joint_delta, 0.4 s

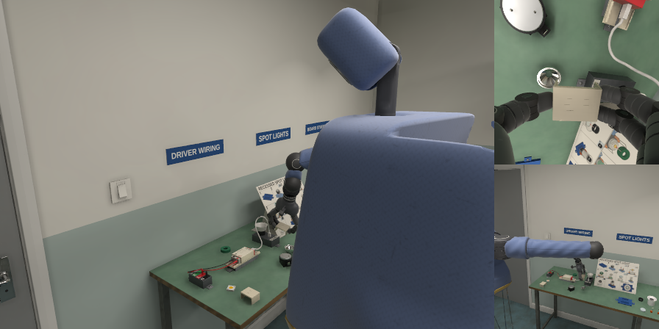R joints 91 59 -106 108 -66 -23 116, 779 -426 928, 33 -10 -94, 89 36 28, 51, tips 0 -38 167, 15 36 168, -15 36 168. Torso joints 782. Base. Camera -300 621 1584, 77 -60 -22, -62 -79 -2

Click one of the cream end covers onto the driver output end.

R503391509424450619605485t500527488i500479492m500479492 T497 B500500500
